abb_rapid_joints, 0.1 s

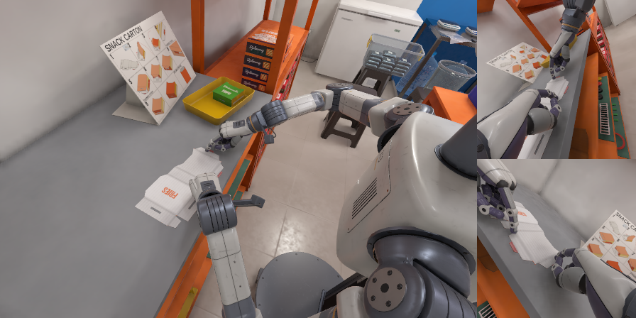R joints 55 55 -69 122 36 -52 45, 537 -128 1, 23 13 -96, 84 47 26, 0, tips 33 78 94, 29 104 123, 5 40 64, -10 38 59, -22 37 55. L joints 18 20 -21 126 41 -80 -7, 476 63 2, 17 -19 -97, -64 72 -26, 0, tips 33 -78 95, 29 -106 123, 5 -40 64, -10 -37 59, -22 -38 55. Torso joints 562. Base. Camera 282 397 579, 24 -65 -72, -88 -45 11
T_ROB_R: MoveAbsJ [55.3,54.6,-68.5,121.8,35.6,-51.7,44.9], vmax, fine, tool0;
T_ROB_R: g_MoveTo 0.0;
T_ROB_R: Set_thumb [32.5,78.0,94.1];
T_ROB_R: Set_index [28.7,103.6,123.1];
T_ROB_R: Set_middle [5.1,39.8,63.9];
T_ROB_R: Set_ring [-9.8,37.9,58.5];
T_ROB_R: Set_little [-22.1,37.1,54.9];
T_ROB_L: MoveAbsJ [17.8,20.1,-20.8,126.5,40.8,-80.5,-6.6], vmax, fine, tool0;
T_ROB_L: g_MoveTo 0.0;
T_ROB_L: Set_thumb [32.5,-78.0,94.8];
T_ROB_L: Set_index [28.9,-105.7,122.7];
T_ROB_L: Set_middle [5.4,-39.8,64.4];
T_ROB_L: Set_ring [-9.7,-37.2,58.9];
T_ROB_L: Set_little [-22.2,-37.9,54.6];
Set_torso [562.4];
Set_base [0.0,0.0,0.0];

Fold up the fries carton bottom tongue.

T_ROB_R: MoveAbsJ [58.3,54.8,-67.5,123.0,39.5,-54.4,44.0], vmax, fine, tool0;
T_ROB_R: g_MoveTo 0.5;
T_ROB_R: Set_thumb [31.8,78.0,94.4];
T_ROB_R: Set_index [28.7,107.8,122.1];
T_ROB_R: Set_middle [5.0,39.9,63.8];
T_ROB_R: Set_ring [-9.8,37.9,58.3];
T_ROB_R: Set_little [-21.9,37.1,54.9];
T_ROB_L: MoveAbsJ [18.6,19.4,-20.4,126.8,40.8,-82.0,-6.4], vmax, fine, tool0;
T_ROB_L: Set_thumb [32.6,-78.2,94.6];
T_ROB_L: Set_index [28.9,-108.9,121.6];
T_ROB_L: Set_middle [5.4,-39.8,64.3];
T_ROB_L: Set_ring [-9.8,-37.1,58.6];
T_ROB_L: Set_little [-22.1,-37.9,54.5];
Set_base [0.1,0.0,0.0];
